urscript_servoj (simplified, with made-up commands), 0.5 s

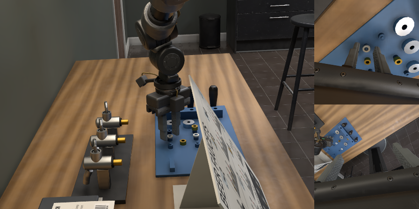R joints 149 -9 -132 96 -29 53 -157, 456 20 511, 0 0 -100, 0 -100 0, 110. L joints 74 46 -120 100 -50 -17 111, 422 354 31, 0 0 -100, -49 -87 0, 31. Torso joints 909. Camera 67 1291 552, 35 -85 -40, -93 -36 -5
right: servoj([2.6090, -0.1562, -2.2971, 1.6762, -0.5060, 0.9277, -2.7439])
right: rq_move(0)
left: servoj([1.3003, 0.8078, -2.0975, 1.7418, -0.8787, -0.2958, 1.9409])
left: rq_move(183)
set_torso([0.909])

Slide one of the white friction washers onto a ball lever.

left: servoj([1.3067, 0.8114, -2.0961, 1.7488, -0.8854, -0.2941, 1.9443])
left: rq_move(227)
